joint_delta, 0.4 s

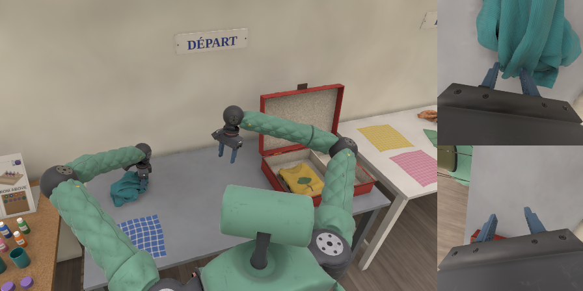R joints 91 46 -74 114 -75 99 -50, 672 -147 311, -9 14 -99, 87 50 0, 58. L joints 105 31 -127 84 -79 69 -44, 898 237 50, 0 14 -99, 100 -1 0, 44. Torso joints 620. Base. Camera -285 238 1192, 74 -27 -62, -33 -94 1

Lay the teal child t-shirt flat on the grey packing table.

L499500500500500500499486 B500500500
